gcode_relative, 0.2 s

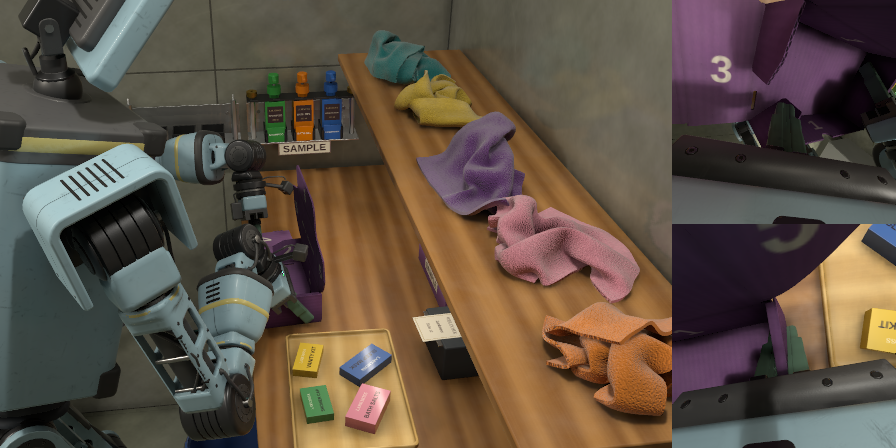R 420 -144 22, 53 -25 -81, -42 -91 1, 9. L 440 55 51, -18 -47 -87, -34 -80 50, 0. Base. Camera -268 -1134 937, 52 68 -51, 80 -61 1

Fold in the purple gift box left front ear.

T1 G91 G1 X0.0 Y0.0 Z0.0 A0.0 B0.0 C0.0 S0.2
T2 G91 G1 X-12.5 Y-4.6 Z-0.2 A0.6 B1.4 C-0.9 S2.4
